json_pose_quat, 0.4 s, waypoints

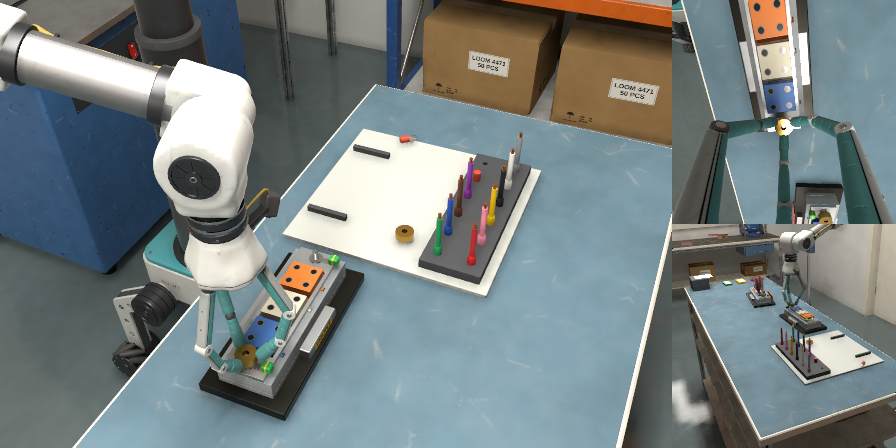R 498 -527 73, 0 0 -100, 83 -56 0, 22, tips 0 -17 199, 15 9 199, -15 9 199. Base. Camera 868 -935 754, -37 64 -67, 89 46 -5
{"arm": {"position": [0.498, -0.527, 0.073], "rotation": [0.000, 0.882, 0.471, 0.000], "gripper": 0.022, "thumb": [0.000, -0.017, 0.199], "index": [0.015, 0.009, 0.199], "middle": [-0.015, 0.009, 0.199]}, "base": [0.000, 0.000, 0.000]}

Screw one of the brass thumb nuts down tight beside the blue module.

{"arm": {"position": [0.497, -0.527, 0.073], "rotation": [-0.001, 0.998, -0.057, -0.002], "gripper": 0.007, "thumb": [0.000, -0.007, 0.196], "index": [0.002, 0.001, 0.194], "middle": [-0.004, -0.001, 0.194]}}
